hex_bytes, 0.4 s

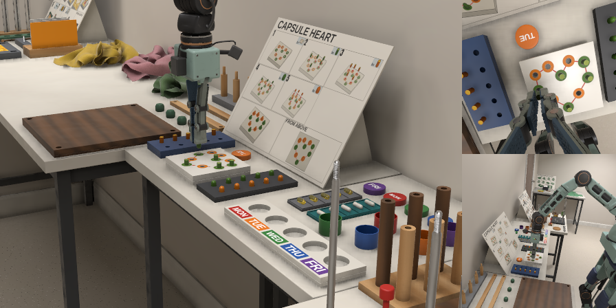R -68 467 1530, 0 100 0, 46 0 -89, 7. Base. Camera 535, 0 32 95, 100 0 0

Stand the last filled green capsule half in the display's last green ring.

7F3803867800800800FF7800800800
